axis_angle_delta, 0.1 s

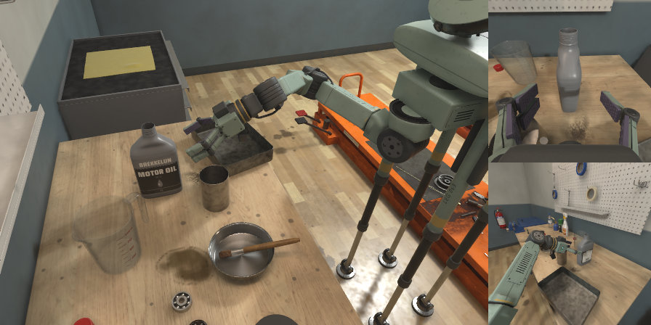R 841 -101 153, 89 -4 -46, -5 -100 -1, 103. Camera 917 616 674, -23 -73 -64, -95 30 0

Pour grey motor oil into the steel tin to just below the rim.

position: 2.8 0.0 -1.9; rotation: -0.88 -0.47 0.03 0.7; gripper: 8.5
